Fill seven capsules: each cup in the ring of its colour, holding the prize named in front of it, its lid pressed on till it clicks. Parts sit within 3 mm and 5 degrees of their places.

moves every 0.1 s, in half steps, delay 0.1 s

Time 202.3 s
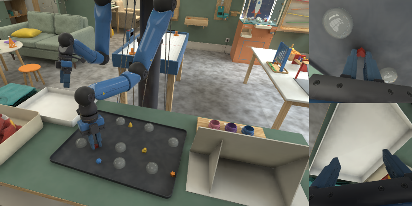C534 R384627477488595471554482418094e417615555 L445655393510598486583500555019e484599467

L508452500500502500500
L530432502500506500500
L556426505500512500500
L580438506500514500500
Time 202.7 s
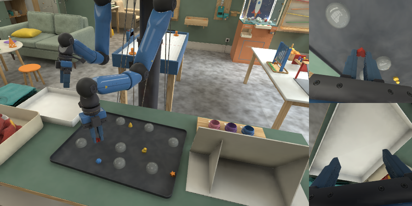C534 R384627477488595471554482418094e417615555 L449643393509598485585500552019e485600468

L596456507502514498500
L604472506502516498500
L608482506500518500500
L610492508500518500500
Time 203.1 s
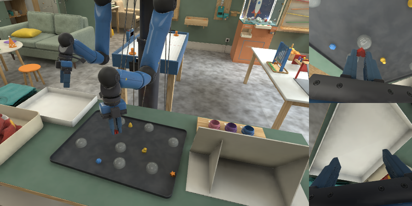C534 R384627477488595471554482418094e417615555 L470634394507599484591501542019e495605471

L608496508500518498500
L608498508500518498500
L608498508500518498500
L608500508500518498500
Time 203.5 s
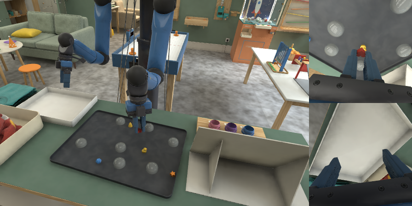C534 R384627477488595471554482418094e417615555 L494633396504598483596501529019e505609476

L608500508500518500500
L608500508500518500500
L608500508500518498500
L608500508500518498500
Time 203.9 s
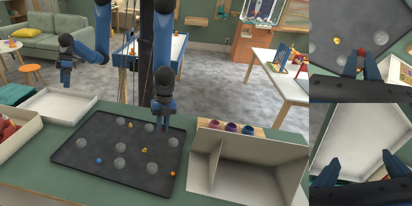C534 R384627477488595471554482418094e417615555 L517633398502598483599501515019e514611480

L608500508500518498500
L606500508500520500500
L608500508500518500500
L608498508500518498500
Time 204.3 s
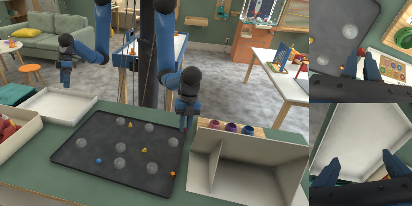C534 R384627477488595471554482418094e417615555 L541634400499598483600501500019e522611480

L606498506500518498500
L606502508500516498500
L608502508500514498500
L604504508500514500500
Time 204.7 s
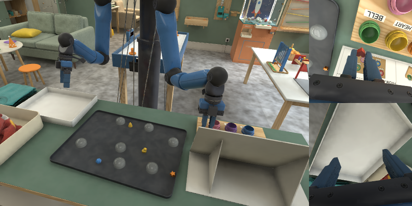C534 R384627477488595471554482418094e417615555 L565634402497599483599500487019e531608477

L596506507500514500500
L574510506500510498500
L548512503500506498500
L524508501
